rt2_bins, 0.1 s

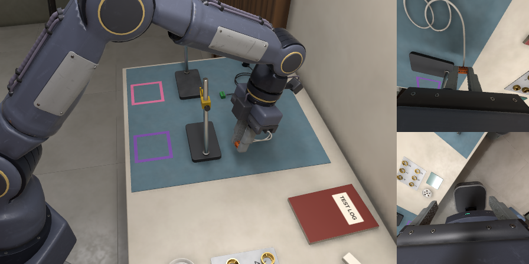R 440 74 1105, 0 0 -100, 0 -100 0, 110. L 295 581 869, -14 -28 -95, 89 -45 0, 19. Camera 568 126 1452, -45 52 -72, 77 64 -2

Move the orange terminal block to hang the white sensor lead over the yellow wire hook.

0 128 128 128 128 128 128 0 120 134 144 136 122 122 255
